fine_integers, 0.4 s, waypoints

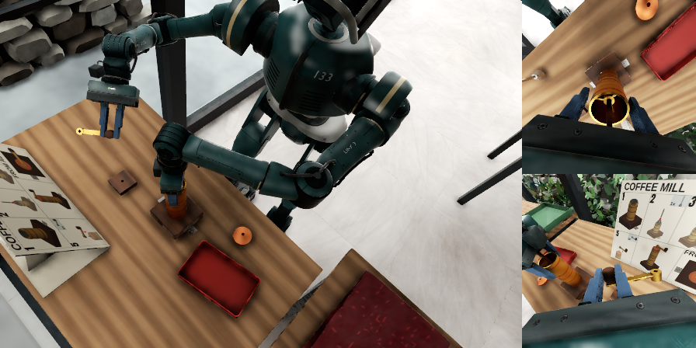R 506 -274 1002, 68 48 -56, 59 -81 1, 20. L 487 -75 938, 0 0 -100, 80 60 0, 69. Base. Camera 769 242 1754, -49 -19 -85, -60 78 17
50631,-27424,100224,-24196,-7944,-12991,2028,48668,-7515,93795,14019,28090,48,6866,0,0,0

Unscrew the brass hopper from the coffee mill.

50636,-27417,100239,-24197,-7948,-12997,0,48658,-7542,93813,14016,28099,97,2866,-1,1,0
